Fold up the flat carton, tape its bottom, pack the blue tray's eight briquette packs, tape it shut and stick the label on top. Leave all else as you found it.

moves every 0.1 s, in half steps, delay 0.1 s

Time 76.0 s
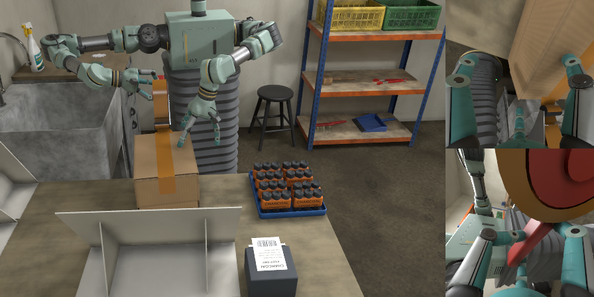C532 R441643596594521526476597509072t500504634i536530646m433546647e334615626 L475663535471596497455483412142t500583646i571459647m429459647e538595590

R495590530450498493500
R498566518464498495500
R498544512476500497500
R500522506
hold
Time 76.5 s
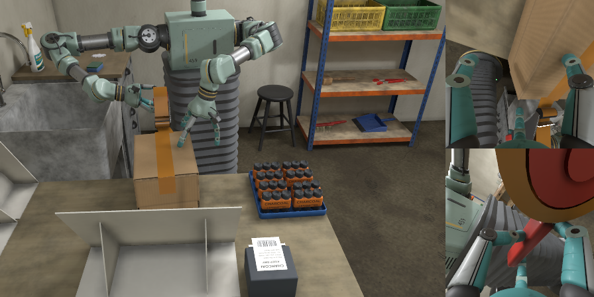C532 R440660602595523520481596478072t500504634i536530646m433546647e334615628 L475663535471595497455483413142t500583646i571459647m429459647e538595590

hold
hold
R502496501496500501500
hold
hold
R502500501
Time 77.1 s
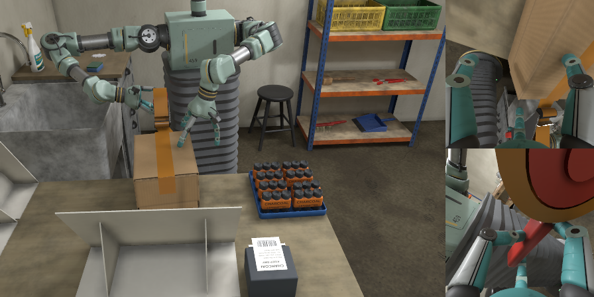C532 R440662602595524519481595476072t500504634i536530646m433546647e334615628 L475663535471595497455483413142t500583646i571459647m429459647e538595590

R502504501500500500500
R502508501503500499500
R502508501505500497500
R504510501507500498500
R504510499506500500500 Lt500494502
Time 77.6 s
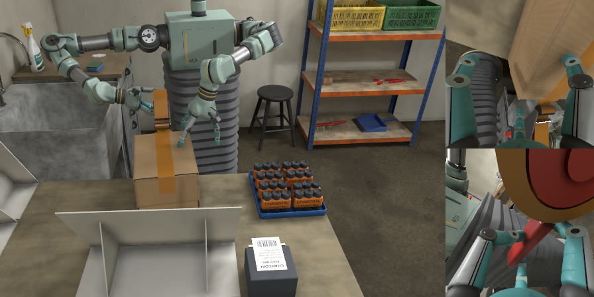C532 R440663602595523519482596478072t500504634i536530646m433546647e334616628 L475663535471595497455483413142t500583646i571459647m429459647e538595590

R503508497504500499500
R502502492502500501500
R503498490
R504496487
R505496489
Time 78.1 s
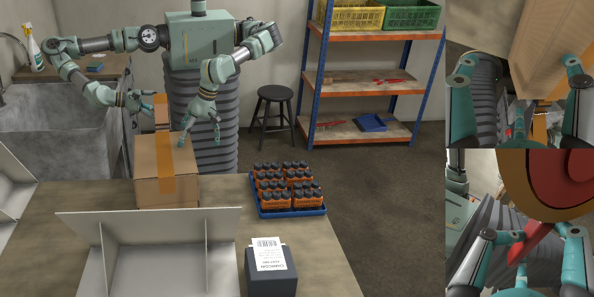C532 R440665601595522520482597483072t500504634i536530646m433546647e335619626 L475663535471595496455483413142t500583646i571459647m429459647e538595590

R505496489
R505496491
R502496492
R502496492
R502496492
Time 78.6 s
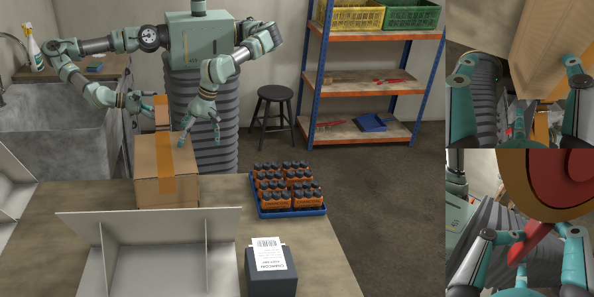C532 R441665598595522521482597483072t500504634i536530646m433546647e335621625 L475663535471595496455483413142t500583646i571459647m429459647e538595590

R504496493 Lt500493503
R504498493
R501496503 L501498503500500500500
hold
R500496506
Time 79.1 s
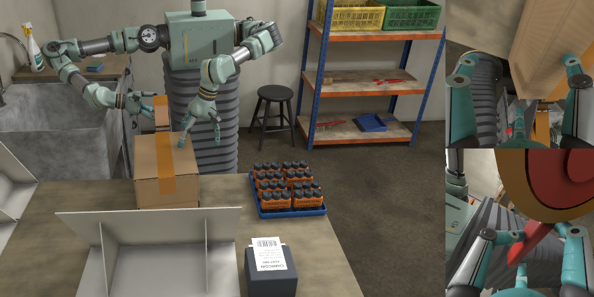C532 R441665597595522520482597483072t500504634i536530646m433546647e335622625 L475663535471595496455483412142t500583647i571459647m429459647e538595590

hold
Lt500495501
Lt500496501
R501496503 L502502507t500497501
R503496499 L502506507
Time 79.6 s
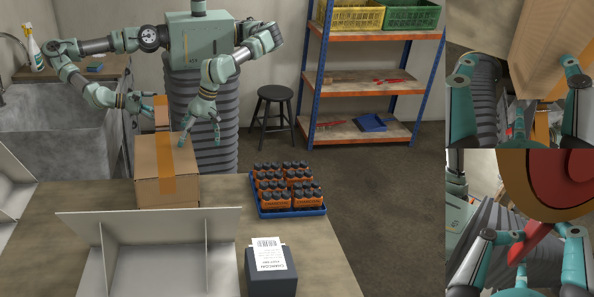C532 R441665597595522520482597483072t500504634i536530646m433546647e335621625 L475663535470595496455482413142t500580647i571459647m429459647e538594590

R503500497 L502510507t500498501
R504504495
R504512495 Lt500497501
R502518494 L501506504
R501522496
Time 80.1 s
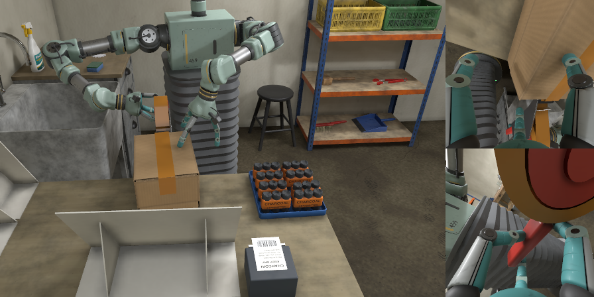C532 R441666597595522520482597483072t500504634i536530646m433546647e336622624 L475663535470595495455481413142t500584646i571459647m429459647e539595590

R501524496
R503524499
R503522499 Lt500494502
R503516499
Lt500493502
